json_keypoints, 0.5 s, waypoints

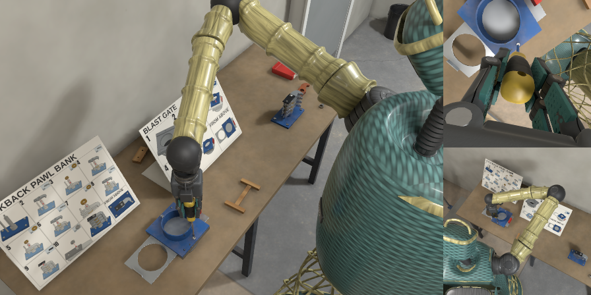R 542 -65 1099, 0 0 -100, -99 -12 0, 31. Base. Camera 377 542 2028, 8 -67 -74, -99 -12 0
{"arm": {"points": [542.3, -65.3, 1218.7, 567.1, -62.2, 1098.6, 516.6, -68.1, 1098.8]}, "base": [0.0, 0.0, 0.000]}

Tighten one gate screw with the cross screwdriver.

{"arm": {"points": [538.8, -65.2, 1219.0, 544.8, -51.2, 1099.0, 532.0, -78.2, 1099.0]}, "base": [0.6, 0.0, 0.000]}
